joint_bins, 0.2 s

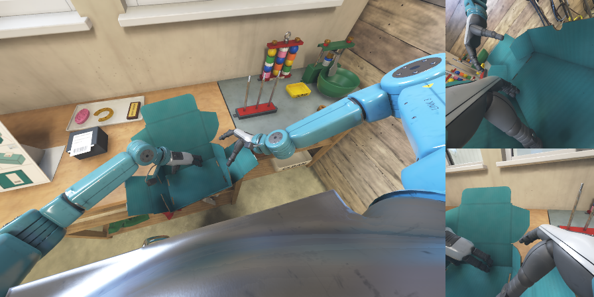R joints 88 49 -133 121 163 37 -18, 408 -111 112, 4 68 -73, 99 -9 -4, 96, tips 15 -22 119, 21 102 125, 4 110 125. L joints 41 29 -64 91 64 -53 -41, 414 56 18, 10 1 -99, -8 100 1, 96, tips 15 12 123, 21 -106 124, 4 -106 125. Torso joints 415. Base. Head -15 57. Camera 103 -18 608, 52 -14 -84, -27 -96 0

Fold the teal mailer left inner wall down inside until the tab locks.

128 128 128 128 128 128 128 255 128 128 128 128 128 128 128 128 128 135 121 128 111 142 125 108 255 128 128 128 128 128 128 128 128 128 128 128 128 128 128 128
